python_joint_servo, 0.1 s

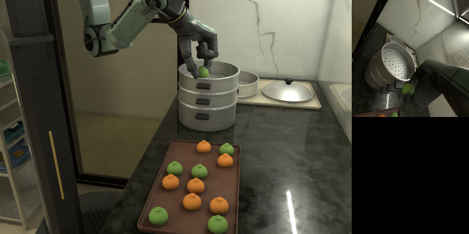R joints 80 8 118 44 -109 -78, 288 -385 1043, 11 -22 -97, 96 27 5, 17, tips 20 31 148, 20 82 150, 8 53 78, -14 51 69. Torso joints 779. Base. Camera -247 -1131 1336, 46 77 -44, 86 -52 0
arm.servo_j([1.392, 0.138, 2.055, 0.763, -1.908, -1.369])
arm.gripper.move(0.017)
arm.move_thumb(0.020, 0.031, 0.148)
arm.move_index(0.020, 0.082, 0.150)
arm.move_middle(0.008, 0.053, 0.078)
arm.move_ring(-0.014, 0.051, 0.069)
torso.move(0.779)
base.move(0.000, 0.000, 0.000)

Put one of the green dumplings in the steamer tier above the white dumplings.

arm.servo_j([1.285, 0.089, 2.140, 0.737, -1.901, -1.258])
arm.gripper.move(0.003)
arm.move_thumb(0.020, 0.036, 0.148)
arm.move_index(0.021, 0.077, 0.149)
arm.move_ring(-0.014, 0.050, 0.070)
